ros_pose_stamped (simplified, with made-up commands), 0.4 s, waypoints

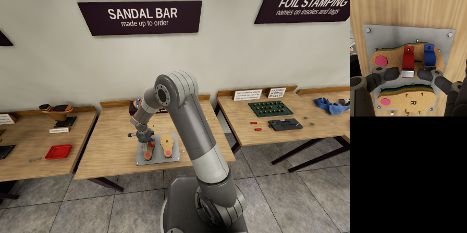R 433 359 907, 0 3 -100, 100 10 0, 34, tips 0 -30 157, 30 119 161, 0 27 160, -30 117 164. Base. Camera 18 156 1701, 65 -1 -76, -1 -100 0
pose: {position: {x: 0.4334, y: 0.3585, z: 0.9075}, orientation: {x: -0.672, y: -0.740, z: -0.011, w: 0.012}}
gripper: {position: 0.0340}
thumb: {thumb_x: 0.0000, thumb_y: -0.0302, thumb_z: 0.1574}
index: {index_x: 0.0303, index_y: 0.1195, index_z: 0.1613}
middle: {middle_x: 0.0000, middle_y: 0.0271, middle_z: 0.1603}
ring: {ring_x: -0.0303, ring_y: 0.1169, ring_z: 0.1638}
base: {forward: 0.0000, left: 0.0000, turn_left: 0.000}

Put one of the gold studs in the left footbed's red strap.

pose: {position: {x: 0.4619, y: 0.3565, z: 0.9344}, orientation: {x: -0.672, y: -0.740, z: -0.009, w: 0.009}}
gripper: {position: 0.0234}
thumb: {thumb_x: 0.0000, thumb_y: -0.0260, thumb_z: 0.1574}
index: {index_x: 0.0303, index_y: 0.1246, index_z: 0.1570}
middle: {middle_x: 0.0000, middle_y: 0.0240, middle_z: 0.1601}
ring: {ring_x: -0.0303, ring_y: 0.1244, ring_z: 0.1570}
